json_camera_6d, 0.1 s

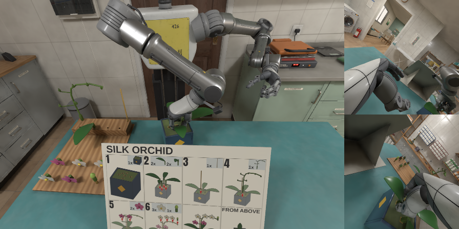R 23 53 688, -4 65 76, -98 13 -16, 2, tips 16 37 134, 17 63 136, 7 48 67, -11 46 60. L 359 -108 728, -86 50 -14, -43 -55 71, 61, tips 12 -12 134, 25 -90 135, 6 -89 135, -11 -44 71. Base. Camera 593, -5 -77 -63
{"right": {"position": [0.023, 0.053, 0.688], "rotation": [0.201, 0.747, -0.634, -0.979, 0.126, -0.162], "gripper": 0.002, "thumb": [0.016, 0.037, 0.134], "index": [0.017, 0.063, 0.136], "middle": [0.007, 0.048, 0.067], "ring": [-0.011, 0.046, 0.060]}, "left": {"position": [0.359, -0.108, 0.728], "rotation": [-0.280, -0.670, -0.687, -0.433, -0.551, 0.714], "gripper": 0.061, "thumb": [0.012, -0.012, 0.134], "index": [0.025, -0.090, 0.135], "middle": [0.006, -0.089, 0.135], "ring": [-0.011, -0.044, 0.071]}, "base": [0.000, 0.000, 0.000]}

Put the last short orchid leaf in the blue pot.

{"right": {"position": [0.023, 0.053, 0.688], "rotation": [0.201, 0.747, -0.634, -0.979, 0.126, -0.162], "gripper": 0.002, "thumb": [0.016, 0.037, 0.133], "index": [0.017, 0.064, 0.136], "middle": [0.007, 0.048, 0.067], "ring": [-0.011, 0.047, 0.060]}, "left": {"position": [0.359, -0.108, 0.728], "rotation": [-0.280, -0.670, -0.687, -0.433, -0.551, 0.714], "gripper": 0.061, "thumb": [0.013, -0.012, 0.134], "index": [0.025, -0.090, 0.135], "middle": [0.006, -0.089, 0.135], "ring": [-0.011, -0.044, 0.071]}, "base": [0.000, 0.000, 0.000]}
